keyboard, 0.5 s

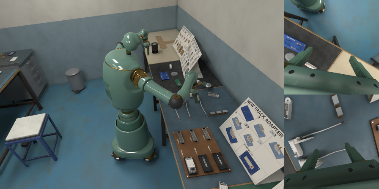R 329 923 1071, 22 97 -1, -2 0 -100, 76. L -39 841 1809, 0 100 0, -40 0 92, 110. Base. Camera 1055, -6 62 78, 100 10 0

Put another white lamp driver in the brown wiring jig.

R> d38 w144 i1 q25 l3
